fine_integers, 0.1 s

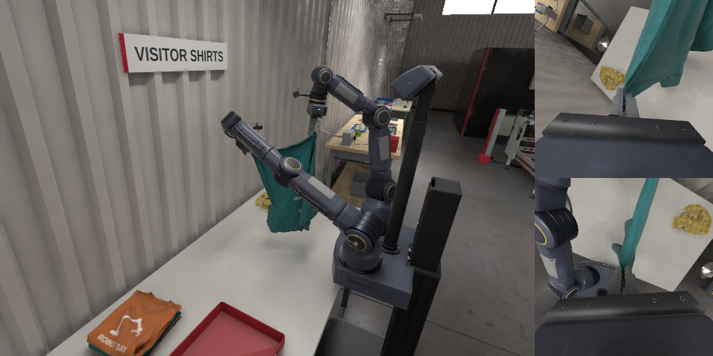R 362 -1 606, 9 4 -100, 49 -87 1, 5. L 607 23 476, -14 -66 -73, -49 69 -53, 3. Base. Camera -26 1124 889, 42 -82 -39, -88 -47 4
36245,-62,60589,-30163,-7976,-1483,454,60690,2286,47563,6123,-25949,9438,298,0,0,0

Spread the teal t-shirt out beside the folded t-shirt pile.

35788,1845,60137,-30113,-5560,-955,622,61181,4156,49050,5904,-26649,9724,500,-8,-12,-3
